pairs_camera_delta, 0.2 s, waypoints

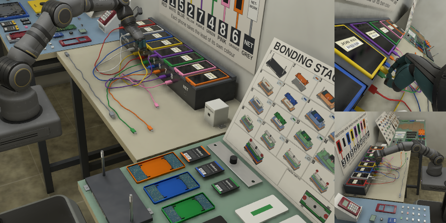R -105 -256 1739, 15 77 62, 48 49 -73, 0, tips 13 32 90, 16 44 92, 5 38 54. Base. Camera 802, 2 -84 -54

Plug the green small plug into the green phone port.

position x=+4 y=+0 z=+1 rotation rx=+0.2 ry=+0.0 rz=-0.4 thumb thumb_x=+4 thumb_y=+20 thumb_z=-14 index index_x=+4 index_y=-19 index_z=-15 | base forward=+0 left=+0 turn_left=+0.0
